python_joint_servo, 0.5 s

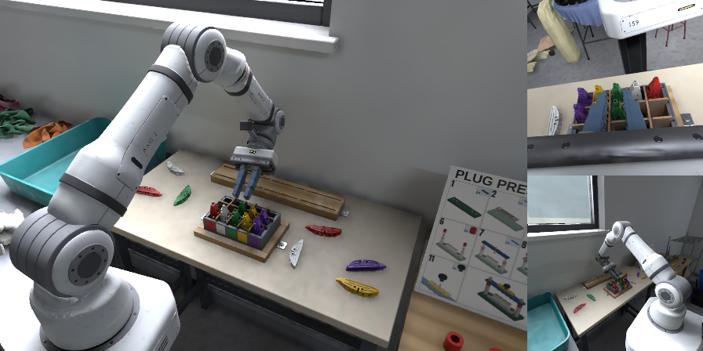R joints 14 52 87 -10 102 2, 457 -136 116, -88 4 -48, 13 98 -14, 20. Torso joints 533. Base. Camera -243 -420 688, 78 25 -57, 31 -95 0
arm.servo_j([0.242, 0.913, 1.515, -0.171, 1.774, 0.030])
arm.gripper.move(0.020)
torso.move(0.533)
base.move(0.000, 0.000, 0.000)

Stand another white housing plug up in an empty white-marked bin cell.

arm.servo_j([0.288, 0.707, 1.560, -0.169, 1.691, 0.411])
arm.gripper.move(0.030)
